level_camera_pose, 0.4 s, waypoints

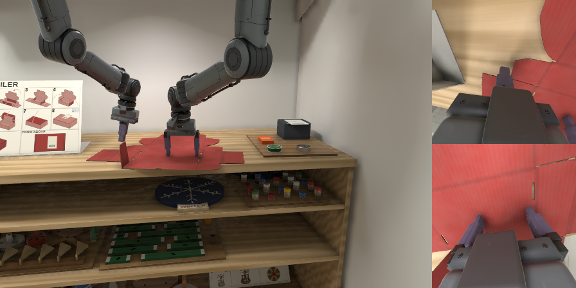R -121 307 1099, 1 99 13, 100 0 -6, 94. L -377 284 1226, -21 98 1, 98 21 -6, 0. Base. Camera 324, 0 24 97, 100 0 0
R470577525501599513600500494094 L406571556479598501598521494000 B500500500

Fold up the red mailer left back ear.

R470579524501599514600500494094 L406571556480598501598520494000
